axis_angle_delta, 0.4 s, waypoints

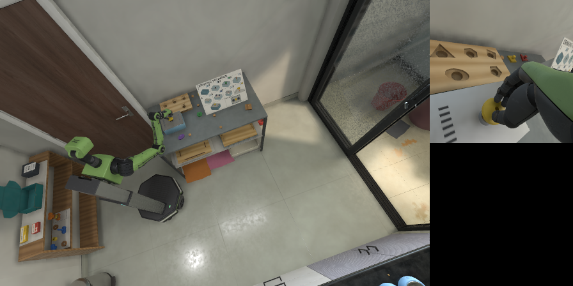R 619 -254 998, 3 -1 -100, 95 -31 4, 14, tips 15 32 124, 24 61 125, 6 61 125, -10 40 67. Base. Camera -193 -1074 2447, 38 22 -90, 20 -97 -16

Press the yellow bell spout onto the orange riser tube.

position: -0.1 0.0 -1.4; rotation: 0.89 0.11 0.44 0.1; gripper: 1.5; thumb: 0.0 0.0 0.0; index: 0.0 0.0 0.0; middle: 0.0 0.0 0.0; ring: 0.0 0.0 -0.1
base: 0.0 0.0 0.0
